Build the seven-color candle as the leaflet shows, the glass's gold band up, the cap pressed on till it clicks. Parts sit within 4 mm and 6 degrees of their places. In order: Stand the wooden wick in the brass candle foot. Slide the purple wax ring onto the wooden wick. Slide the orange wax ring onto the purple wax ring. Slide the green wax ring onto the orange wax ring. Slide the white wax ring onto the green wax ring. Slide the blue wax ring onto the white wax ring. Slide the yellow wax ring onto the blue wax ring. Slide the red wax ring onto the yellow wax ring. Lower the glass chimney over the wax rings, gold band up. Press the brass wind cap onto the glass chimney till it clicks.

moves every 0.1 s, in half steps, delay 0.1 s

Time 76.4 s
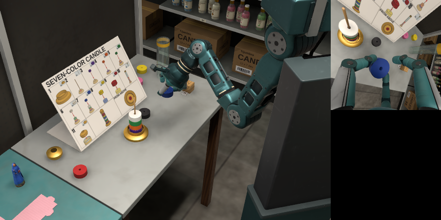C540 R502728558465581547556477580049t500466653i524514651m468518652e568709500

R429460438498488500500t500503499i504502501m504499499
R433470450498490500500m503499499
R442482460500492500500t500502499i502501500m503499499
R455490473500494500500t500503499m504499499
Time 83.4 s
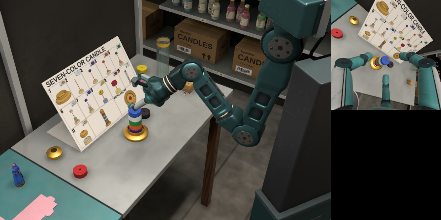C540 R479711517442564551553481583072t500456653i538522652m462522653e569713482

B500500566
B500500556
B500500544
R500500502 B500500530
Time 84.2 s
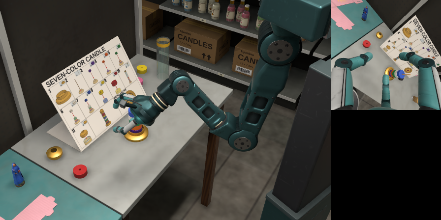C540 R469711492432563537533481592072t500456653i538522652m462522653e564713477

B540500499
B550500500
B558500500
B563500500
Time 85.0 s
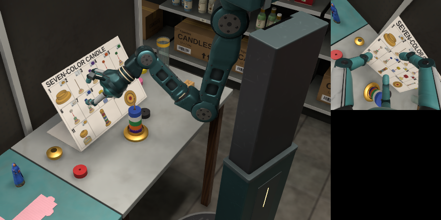C540 R440711529432564537533481593072t500456653i538522652m462522653e537713511

B556500500
B547500500
B537500500
B525500500
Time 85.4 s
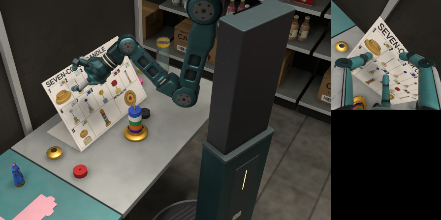C540 R425711547432564537533481593072t500456653i538522652m462522653e522713530

B513500500
hold
hold
hold
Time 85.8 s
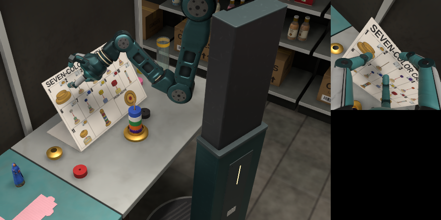C540 R422711550432564537533481593072t500456653i538522652m462522653e518713535

hold
hold
hold
hold
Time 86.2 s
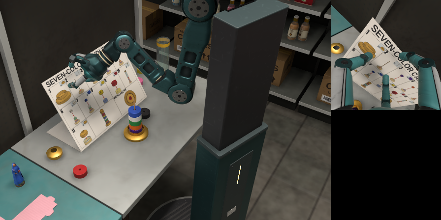C540 R423711550432564537533481593072t500456653i538522652m462522653e518713535

hold
R502498502
R506494517500504500500
R512490536498510498500
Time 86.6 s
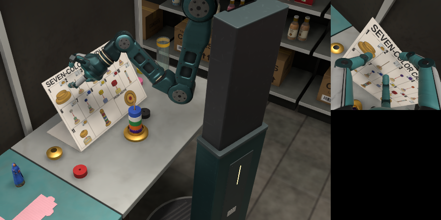C540 R423711550432564537533481592072t500456653i538522652m462522653e518713535

R520484559497516497500
R528478578497520495500
R533474589497522495500
R536474594497524495500
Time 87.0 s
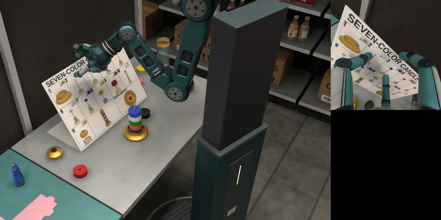C540 R428707564439566543543482588072t500456653i538522652m462522653e516712537

R534474597495526495500
R535476599495526495500
R535478599497526495500
R535478599497526495500
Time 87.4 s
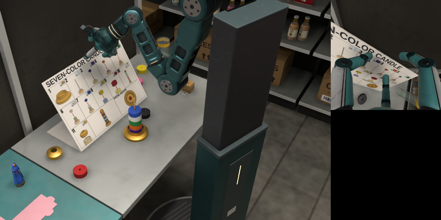C540 R436702585449570551558484580072t500456653i538522652m462522653e510710545

R533482599495526495500
R533486601495526495500
R533492601495526495500
R533498601495526495500
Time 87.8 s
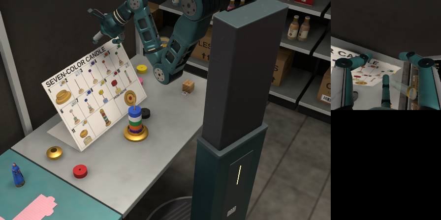C540 R442699603460573556570484570072t500456653i538522652m462522653e506707556

R533508601495526497500
R535516599495524497500
R534526597495524497500
R533536593495524497500
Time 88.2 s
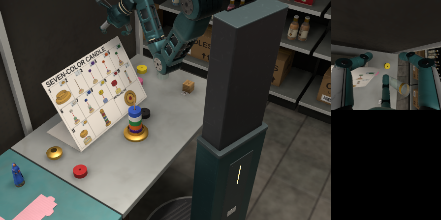C540 R451701627474577558582485556072t500456653i538522652m462522653e505703566

R530550587495524497500
R528562580495524495500
R526574568497524495500
R525584556497524495500
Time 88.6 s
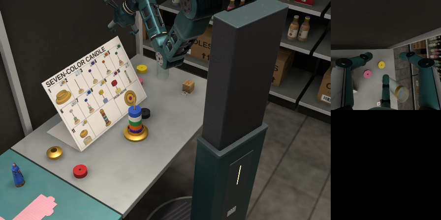C540 R458712645487580558590485541072t500456653i538522652m462522653e507701571

R526592543497522497500
R530596534497520497500
R534598525499520494500
R537600520501518494500
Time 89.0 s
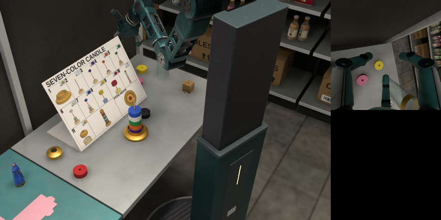C540 R463729654498582557594483528072t500456653i538522652m462522653e510702571

R538598514501516496500
R539592508501514496500
R533582503501510496500
R527568502501508496500
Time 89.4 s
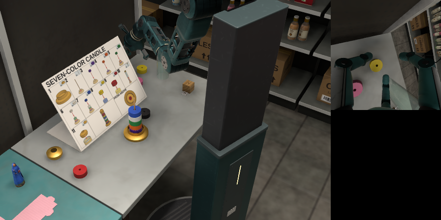C540 R473752658509582556597479515072t500456653i538522652m462522653e512704568

R517548502
R510534500500502500500
R504518499500502500500
hold
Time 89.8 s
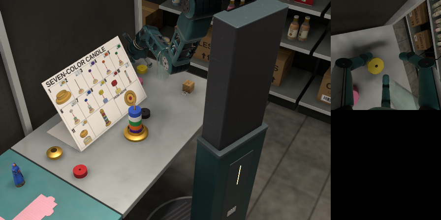C540 R476761658512582556597477512072t500456653i538522652m462522653e513704567

hold
hold
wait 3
R502516498t500501500i499500500m501500500
R502532498
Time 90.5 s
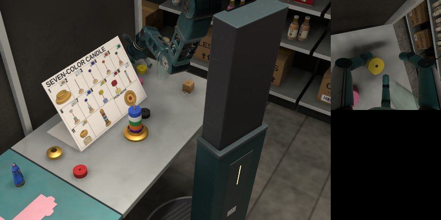C540 R476761658512582556597477512072t500456653i538522652m462522653e513704567

R502536498
R500528500t500503500i498499500m502499500
R500518500t500506500i496497500m504497500
hold
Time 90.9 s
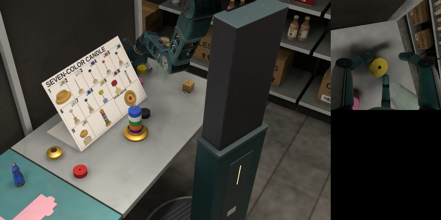C540 R477768657512582556597477512070t500457653i538522652m463522653e513704568

R500502500t500506500i496497500m505497500
R500502500500498500500t500505500i496497500m505497500
Rt500501500i499499500m501499500
R500502500t500508497i491495497m509495497
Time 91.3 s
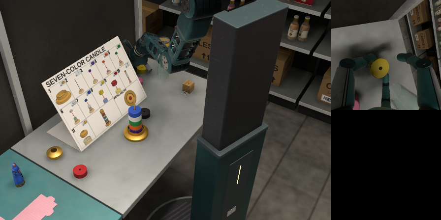C540 R477769658512582556597477512058t500464653i533519653m468519653e513704568

Rt500516495i481489493m519489493
Rt500520493i477487491m524486490
Rt500516494i486492494m521488491
Rt500514496i498499500m518490494
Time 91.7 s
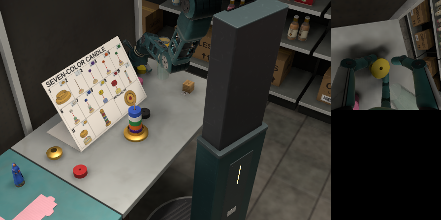C540 R477769658512582556597477512042t500467652i517510647m470518652e513704568

Rt500510497i508504504m513493496
Rt500507499i511506506m510494498
R500492498t500505499i510506504m508496498
R500482498t500504499i508505503m506497499
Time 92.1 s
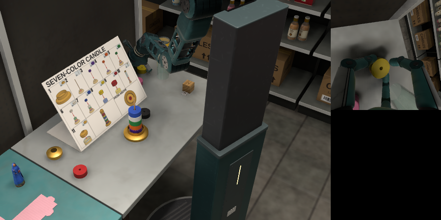C540 R477769658512582556597477512043t500466652i518510648m469518652e513704568

R500466500t500504499i506504502m505497499
R500450502t500503499i505503501m504498499
R500440502
R500442500t500502499i503502500m503499499
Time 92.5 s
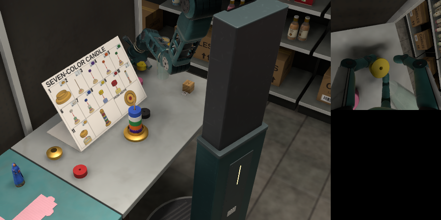C540 R477763658512582556597477512051t500466653i526515652m469518653e514705567

R500452500t500503499i501501500m504498499
R500464500t500506499i497498499m508496498
R500480500t500509498i493496498m512494497
R500492500t500511497i490494497m515492495
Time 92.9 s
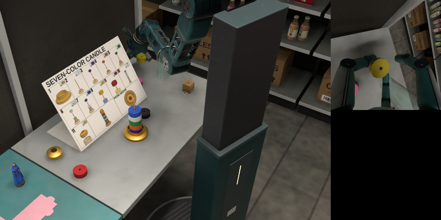C540 R477753657512582556597477512053t500465652i528516652m468518653e514705567

Rt500509497i495497498m512494496
Rt500506498i501500500m509495497
R500498498t500504499i506503502m506497498
R495488489t500503500i506504503m505498499
